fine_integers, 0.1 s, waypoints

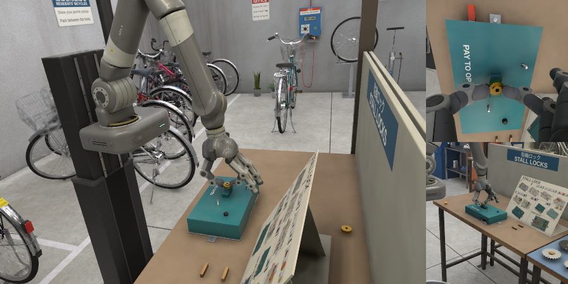R 460 13 84, 11 2 -99, 98 14 11, 19, tips 0 -23 157, 30 100 174, 0 19 160, -30 100 174. Base. Camera 874 -759 599, -47 80 -38, 88 47 -10
46049,1322,8425,20114,23106,1324,1885,0,-2342,15745,3034,9969,17357,0,1873,16005,-3034,9979,17351,0,0,0

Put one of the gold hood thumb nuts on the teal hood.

46044,1312,8203,20016,22993,1472,470,0,-2073,15622,3034,9979,17349,0,1427,15781,-3034,9988,17343,-56,0,0
